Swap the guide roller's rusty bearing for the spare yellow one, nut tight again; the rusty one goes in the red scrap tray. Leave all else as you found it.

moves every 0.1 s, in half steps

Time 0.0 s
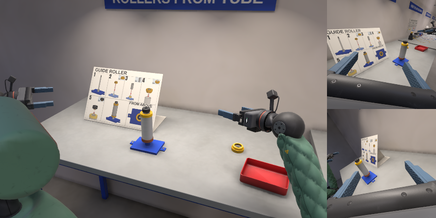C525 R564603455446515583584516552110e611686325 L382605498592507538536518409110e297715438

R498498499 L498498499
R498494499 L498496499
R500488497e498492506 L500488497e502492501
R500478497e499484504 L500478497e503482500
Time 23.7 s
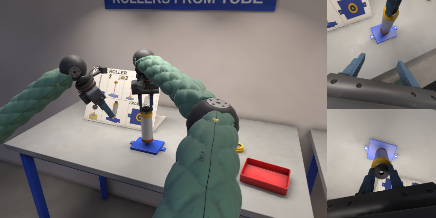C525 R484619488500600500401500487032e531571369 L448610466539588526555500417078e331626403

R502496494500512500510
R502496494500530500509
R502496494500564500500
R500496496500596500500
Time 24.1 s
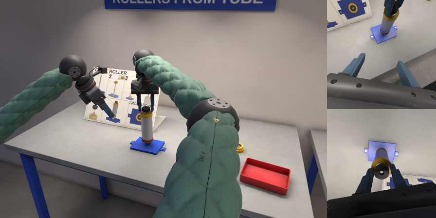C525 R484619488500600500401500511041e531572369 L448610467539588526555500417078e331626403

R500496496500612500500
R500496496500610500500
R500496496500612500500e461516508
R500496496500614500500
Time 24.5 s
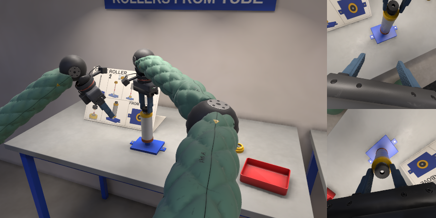C525 R484618488500600500442500581041e531573369 L448610467539588526555500417078e331626403

R500498496502612501500
R500500496502612501500
R500496496500612500500
R500496496500612500500
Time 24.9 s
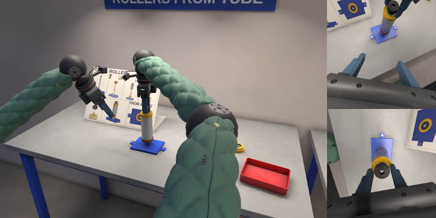C525 R484619488500600500521500598041e530575369 L448610467539588526555500417078e331626403

R499496497500612500500
R500496496500612500500
R500496496500614500500
R502496494500612500500
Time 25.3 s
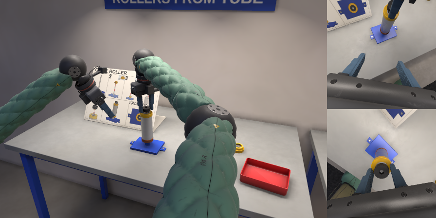C525 R484619488500600500586500550041e530575369 L448610467539588526555500417078e331626403

R500496496500612500500e463514505
R500496496500610500500
R500498496500610500500
R500496496500614500500
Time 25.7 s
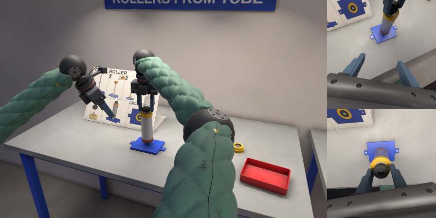C525 R484619488500600500595500470041e529578369 L448610467539588526555500417078e331626403

R500498496500612500500
R500496496500612500500
R500496496500612500500
R500496496500612500500
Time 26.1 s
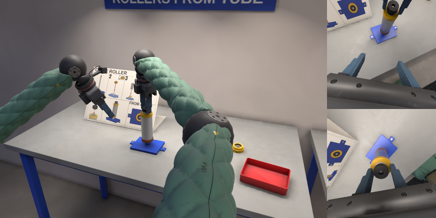C525 R484619488500600500542500409041e529579369 L448610466539588526555500417078e331626403

R500496496500614500500e460514507
R500496496500612500500
R500498496500612500500
R502496497500602500500
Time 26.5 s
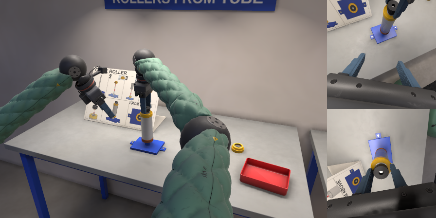C525 R484619488500600500460500408041e527582369 L448610467539588526555500417078e331626403

R500496496500566500500
hold
hold
hold
hold
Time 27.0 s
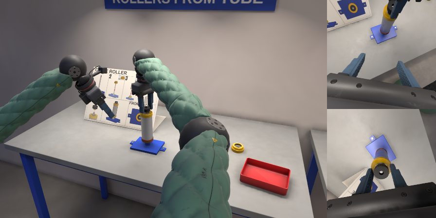C525 R484619488500600500436500423041e527583369 L448610467539588526555500417078e331626403

R500496496500488500486
R500496496500472500500
R500496496502438501500
R500496496502406501500
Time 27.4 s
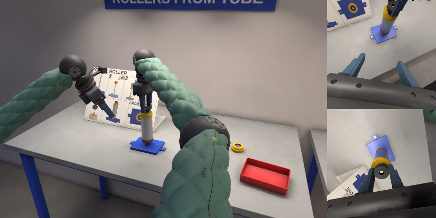C525 R484619488500600500456500410033e528582369 L448610467539588526555500417078e331626403

R502496494500390500500
R502496494500386500500
R500496493501388498500
R500496493501386498500
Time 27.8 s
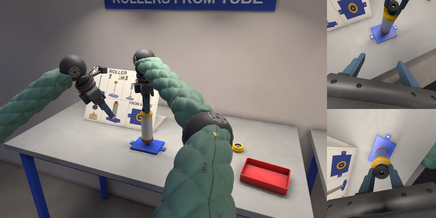C525 R484619489500600500536500407033e529579369 L448610467539588526555500417078e331626403

R500496493500388500500
R500496493500386500500e469496508
R500496493500388500500
R500496493500388500500
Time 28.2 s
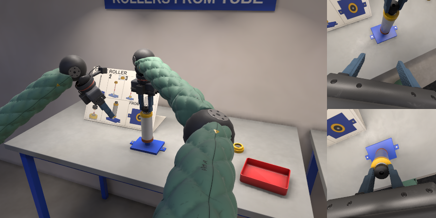C525 R484619489500600501593500463033e529578369 L448610467539588526555500417078e331626403

R500496493500386500500
R502496494500388500500
R502496494500386500500
R502496494500386500500
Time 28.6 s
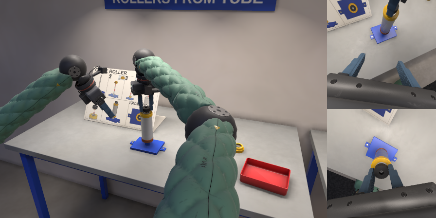C525 R484619489500600501590500544032e530576369 L448610466539588526555500417078e331626403

R502496494500386500500
R502496494500388500500
R502496494500390500500e462502511
R502496494500386500500
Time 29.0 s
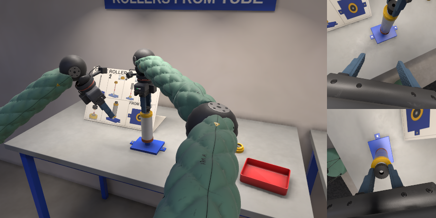C525 R484619489500600500528500596032e531574369 L448610467539588526555500417078e331626403

R502496494501386498500
R502496494501390498500
R502496494500388500500
R502496494500388500500
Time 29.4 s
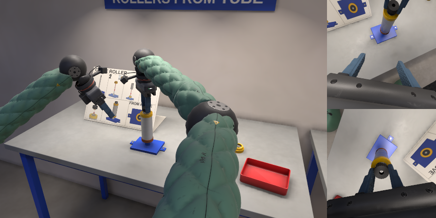C525 R484619489500600500448500585032e531573369 L448610467539588526555500417078e331626403

R502496494500386500500
R502496494500386500500
R502496494501386498500
R502496494500396500500
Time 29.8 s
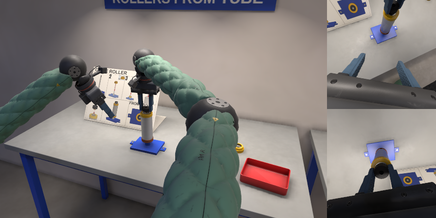C525 R484618489500600500402500518032e531571369 L448610467539588526555500417078e331626403

R502496494500432500500
hold
hold
hold
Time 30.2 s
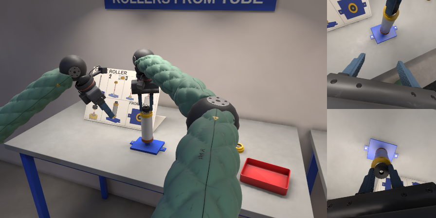C525 R484618489500600500401500488032e531570369 L448610467539588526555500417078e331626403

R502496494500512500510
R502496494500530500509
R502496494500564500500e465514506
R502496494500596500500
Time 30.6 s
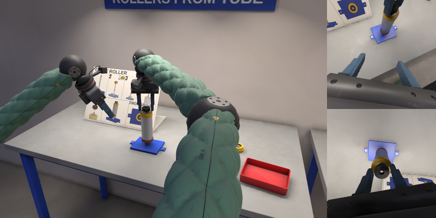C525 R484618488500600500401500512041e531571369 L448610466539588526555500417078e331626403

R500500496500610500500
R499496497500612500500
R500496496500612500500
R500496496502610501500
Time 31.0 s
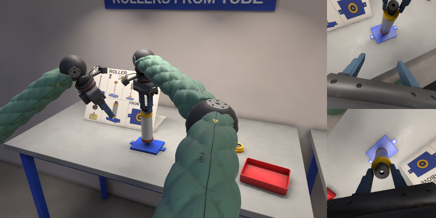C525 R484618488500600500442500581041e531572369 L448610467539588526555500417078e331626403

R500496496502612501500e463518509
R500496496500612500500
R499498494499612502500
R500498496500612500500
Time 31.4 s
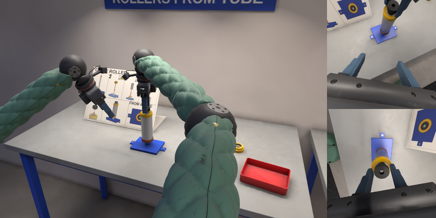C525 R484619488500600500521500598041e530575369 L448610466539588526555500417078e331626403

R502496497500612500500
R500496496500612500500
R500496496500614500500
R500496496500614500500
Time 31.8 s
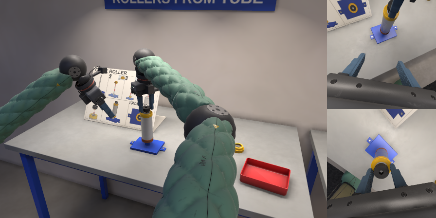C525 R484618489500600500586500551041e530575369 L448610467539588526555500417078e331626403

R500496496500614500500
R500496496500612500500
R500496496500612500500
R500498496500612500500e462516507
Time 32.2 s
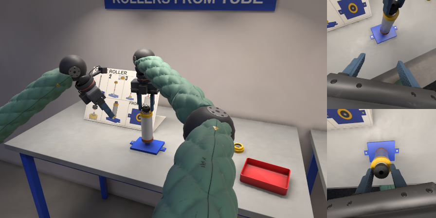C525 R484618489500600500595500470041e529576369 L448610467539588526555500417078e331626403

R500498496500612500500
R499498494500614500500
R500494496500612500500
R502496494500610500500
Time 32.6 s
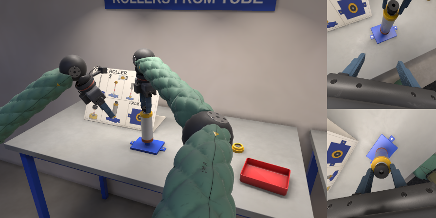C525 R483618488499600500541500409041e529580369 L448610467539588526555500417078e331626403

R502496494500610500500
R500496496500612500500
R500498496500610500500
R500498496500606500500
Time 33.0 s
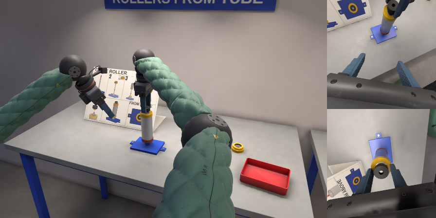C525 R484618488500600501461500408041e528581369 L448610467539588526555500417078e331626403

R500496496500566500500
R500496496500524500500
hold
hold
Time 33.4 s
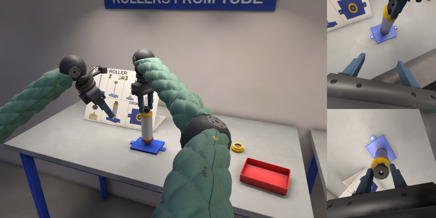C525 R484619488500600500435500424041e528582369 L448610467539588526555500417078e331626403

R500494496500488500486
R500494496500472500500
R500496496500438500500e466496509
R500496496500406500500
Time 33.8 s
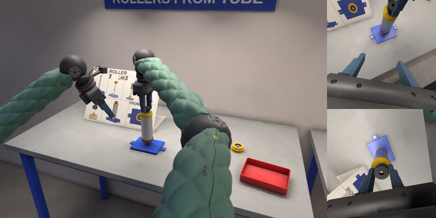C525 R484619488500600500456500410033e528582369 L448610467539588526555500417078e331626403

R500496496500392500500
R499496494500388500500
R499496494500386500500
R499496494500386500500
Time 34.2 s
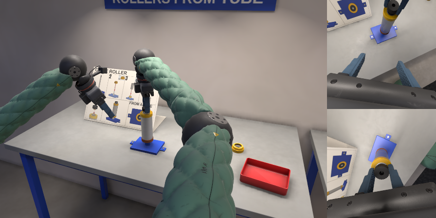C525 R484619489500600500536500407033e529579369 L448610467539588526555500417078e331626403

R500496493500388500500
R500496493500386500500
R500496493500386500500
R500496493500390500500
